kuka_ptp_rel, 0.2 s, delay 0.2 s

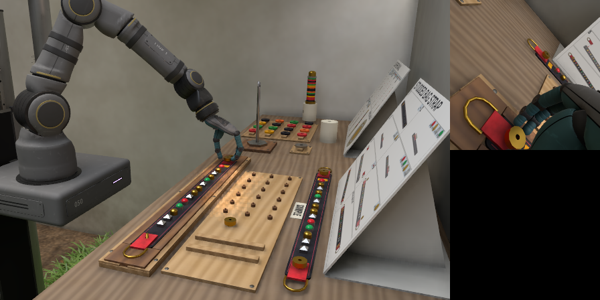R joints -63 19 -26 116 -41 23 75, 441 242 816, -1 -1 -100, 100 0 -1, 26, tips 12 20 104, 20 58 106, 6 58 105. Torso joints 432. Base. Camera 778 -741 1140, -32 91 -28, 94 33 1

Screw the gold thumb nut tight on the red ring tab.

PTP_REL {A1 25.24, A2 0.67, A3 23.56, A4 -0.35, A5 14.63, A6 -1.62, A7 -28.68}
GRIP(25.6)
